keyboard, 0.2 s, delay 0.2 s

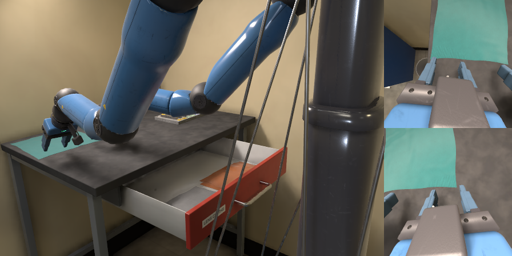R -364 364 1174, -50 76 42, 60 -5 80, 56. L -478 363 1045, -48 76 44, 72 5 69, 56. Base. Camera 1210, -1 29 96, 100 3 0

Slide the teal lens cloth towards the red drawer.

R> a9 f5 w5 e1 j1 L> a10 f4 w5 i1 q1
